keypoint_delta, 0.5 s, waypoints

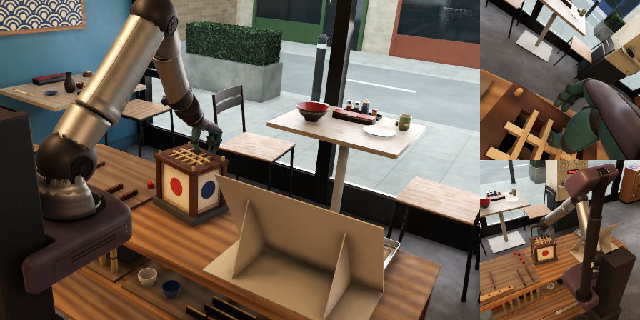R -84 559 1369, 1 100 2, 70 -2 72, 42, tips 15 19 125, 24 75 125, 6 75 126, -10 42 59, -22 40 54. Base. Camera 1580, 2 39 92, 100 -5 0

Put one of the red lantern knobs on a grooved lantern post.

R500500500504499503497499496t501500500i500498500m500499500r500499507l501498505
